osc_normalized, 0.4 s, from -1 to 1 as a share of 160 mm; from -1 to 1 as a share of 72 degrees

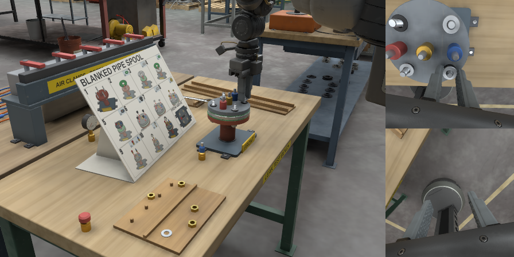R 426 -329 318, 0 0 -100, -27 -96 0, 57. L 570 53 151, 0 0 -100, 22 -98 0, 22. Base. Camera -201 807 541, 73 -53 -42, -59 -81 0

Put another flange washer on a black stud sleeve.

[0.000, 0.000, 0.000, 0.000, 0.000, 0.000, -0.04, 0.000, 0.001, -0.041, 0.000, 0.000, 0.000, 0.68, 0.000, 0.000, 0.000]
